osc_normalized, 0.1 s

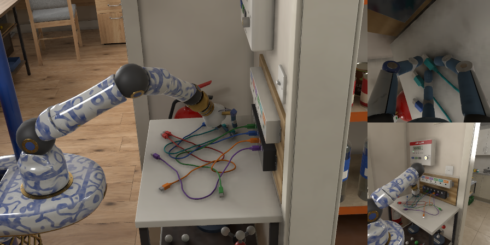R 652 335 879, 55 34 -77, -66 -40 -64, 26, tips 0 -21 147, 18 10 146, -18 10 146. Base. Camera 553 -1216 1763, -4 88 -48, 100 1 -6

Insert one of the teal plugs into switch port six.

[0.000, 0.002, -0.003, 0.000, 0.000, 0.000, 0.63, 0.000, 0.010, 0.000, -0.006, -0.005, 0.001, 0.009, -0.005, 0.001, 0.000, 0.000, 0.000]
